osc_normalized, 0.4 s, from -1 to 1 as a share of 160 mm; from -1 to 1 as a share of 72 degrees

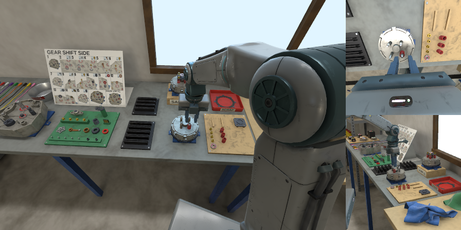R 439 261 128, 0 0 -100, 31 -95 0, 26. Base. Head 21 46. Camera -1 179 617, 65 24 -72, 35 -94 0

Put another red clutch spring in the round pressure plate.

[0.064, -0.467, 0.014, 0.000, 0.000, 0.000, 0.53, 0.000, 0.000, 0.000, 0.000, 0.000]
